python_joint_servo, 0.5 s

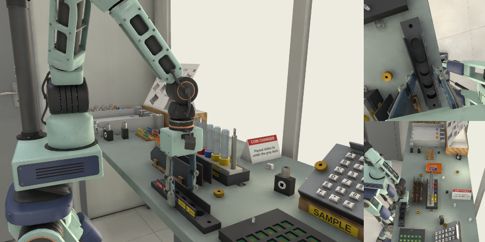R joints 92 31 53 132 -44 36 -100, 274 -249 29, 0 0 -100, -100 -8 0, 47. Torso joints 354. Base. Camera -27 -887 383, 42 88 -21, 90 -43 0
arm.servo_j([1.603, 0.538, 0.921, 2.308, -0.760, 0.631, -1.752])
arm.gripper.move(0.047)
torso.move(0.354)
base.move(0.000, 0.000, 0.000)

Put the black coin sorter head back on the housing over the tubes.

arm.servo_j([1.660, 0.516, 0.992, 2.300, -0.722, 0.674, -1.781])
arm.gripper.move(0.038)
